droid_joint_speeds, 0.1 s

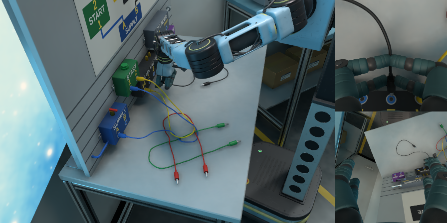R joints 164 18 -105 76 157 -115 -26, 280 -59 610, 0 0 -100, 0 100 0, 112, tips 19 -66 131, 19 66 131, -19 66 131, -19 -66 131. L joints 68 58 -88 96 74 -73 -36, 483 296 51, 5 1 -100, -25 97 0, 0, tips 18 4 105, 19 -6 106, -19 -12 107, -19 11 106. Torso joints 793. Base. Camera -96 1108 835, 43 -59 -68, -85 -53 -7

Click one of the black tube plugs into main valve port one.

[0.00, 0.00, 0.00, 0.00, 0.00, 0.00, 0.00, 0.00, 0.000, 0.000, 0.000, 0.000, 0.000, 0.000, 0.000, 0.000, 0.000, 0.000, 0.000, 0.000, -0.02, -0.04, 0.00, -0.09, -0.04, 0.08, -0.12, 1.00, 0.000, 0.000, 0.000, 0.000, 0.000, 0.000, 0.000, 0.000, 0.000, 0.000, 0.000, 0.000, 0.000, 0.000, 0.000, 0.00]
